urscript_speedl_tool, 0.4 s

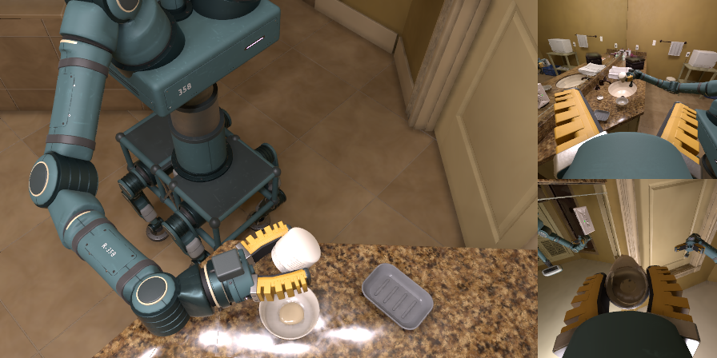R 45 629 303, 94 -17 30, -31 0 95, 49. L 307 421 738, -55 7 -83, -83 11 55, 87. Camera 890, 1 82 57, 100 -2 0

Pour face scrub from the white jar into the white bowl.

speedl(in_tool([-0.363, 0.000, 0.058, 0.00, 0.00, 0.00]), a=5) # right
rq_move(139) # right
speedl(in_tool([0.000, 0.000, 0.000, 0.00, 0.00, 0.00]), a=5) # left
rq_move(1) # left
